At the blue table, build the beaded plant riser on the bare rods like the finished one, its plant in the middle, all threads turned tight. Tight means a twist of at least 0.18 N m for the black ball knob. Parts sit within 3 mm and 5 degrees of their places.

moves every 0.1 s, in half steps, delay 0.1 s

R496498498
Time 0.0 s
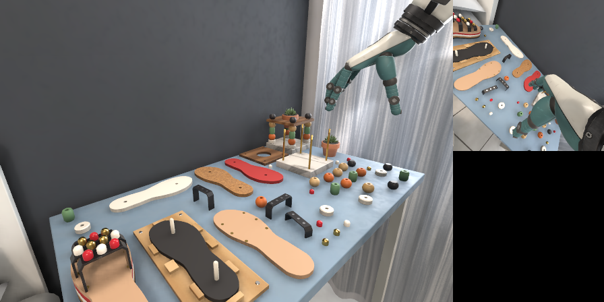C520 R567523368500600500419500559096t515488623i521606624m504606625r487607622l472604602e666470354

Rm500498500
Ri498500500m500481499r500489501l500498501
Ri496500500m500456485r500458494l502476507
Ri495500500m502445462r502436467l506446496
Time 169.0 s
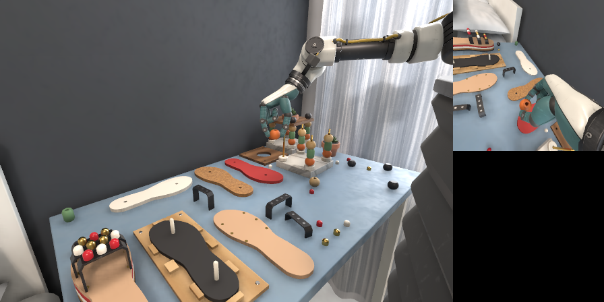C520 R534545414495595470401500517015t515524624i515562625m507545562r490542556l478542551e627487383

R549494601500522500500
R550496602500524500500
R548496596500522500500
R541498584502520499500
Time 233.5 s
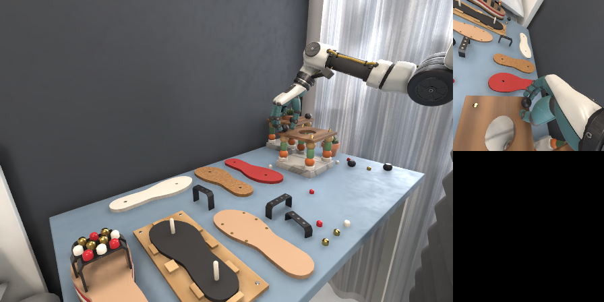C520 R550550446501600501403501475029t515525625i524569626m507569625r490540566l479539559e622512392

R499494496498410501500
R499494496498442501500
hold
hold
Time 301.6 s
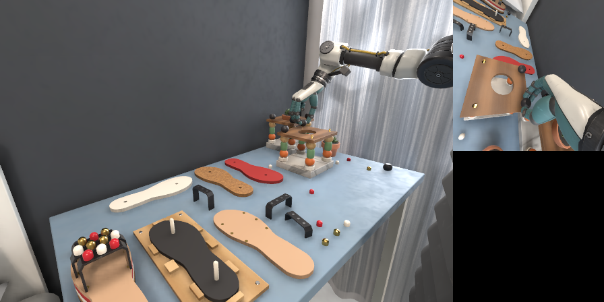C520 R570550462501600500400501492017t515532623i524564625m506564625r490540564l479539557e634503401

R499496496501592502500r500500497
R499498498500590500500t503526490i498486495r500500497l500500498
R499498498500592500500t503521493i498490497m499488496r500500497l500500498
R499498498500598500500t502516495i498492498m499491497l500500498
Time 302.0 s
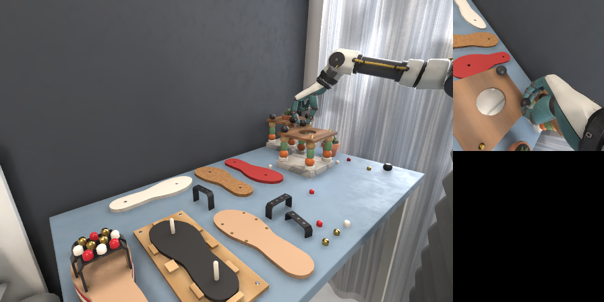C520 R569550462500600500415500553016t515532623i525563625m507564625r490540560l479540554e645510393

R499498498500604500500t502513496i498494498m499493497r500501497l500501498
R499498498500612500500t501509498i498496499m500494498l500501498
R500500500500618497500t501506499i499497499m500496499
R500500500500622497500m500496498r499501499l500501499
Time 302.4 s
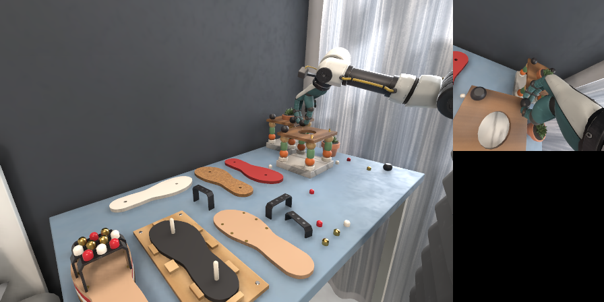C520 R569550462499600500474500597018t515531624i524564625m506564625r491541557l479541552e633519383

R500498497500622497500t500508498i499496499
R500500497499622498500r499501499
R502498499499620498500
R502498499500612497500t501511497i499495499m500495499r500502499
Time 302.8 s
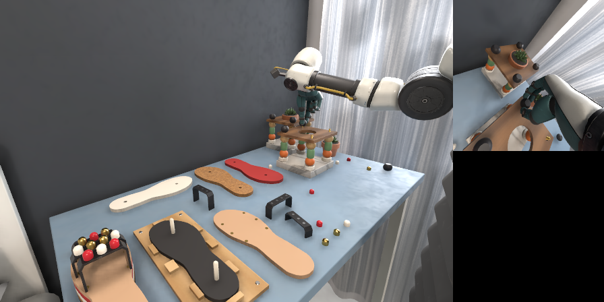C520 R569550462499600500556501583019t515530624i524564625m506563624r490542556l478542551e609518380

R502498496500604497500t501514495i499495498
R502498496500572497500
R502498496500534500500t502513496
R505496496500508500500t502514496i499494498m499494497
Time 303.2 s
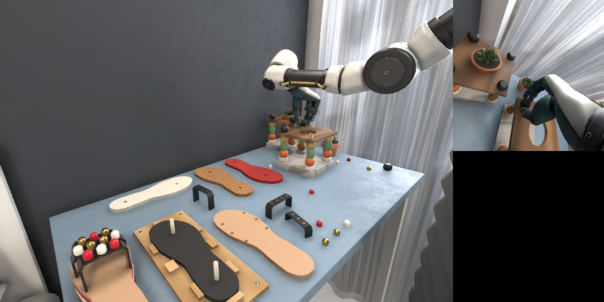C520 R569550462500600500594500535018t515530624i524564625m507563625r490543556l478542551e592505386

R505496496t502518494i499492497m499491496
Rt502520493i499491497
Rt501513496i499495499m500495498
R502498496500496500500t500503499i499499500m500499500
R503498498500482500500t500498500i500502500m500502500
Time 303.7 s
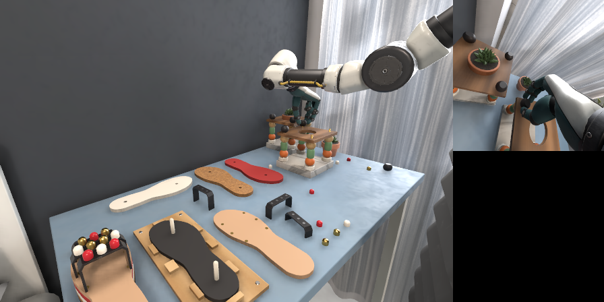C520 R569550462500600500594500534017t516530624i524563624m506562624r490543556l478542551e591504387

R502498499500448500500t500497500i500503500m500503500
R500498497500416500500
R502498496501396502500i500501500
R502496496501384502500i500499500
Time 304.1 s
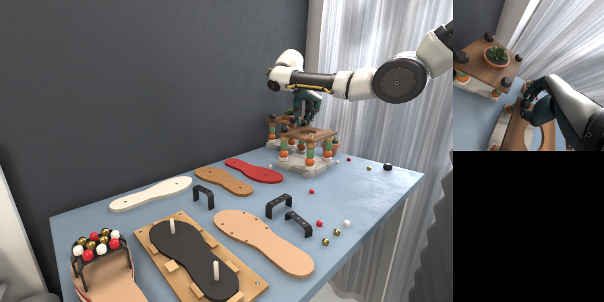C520 R569550462500600500579500561024t516527624i524566625m506565624r490543556l478542551e598511383

R502494499501380502500
R499494498500380500500
R499496498500380500500
R499496498501380502500
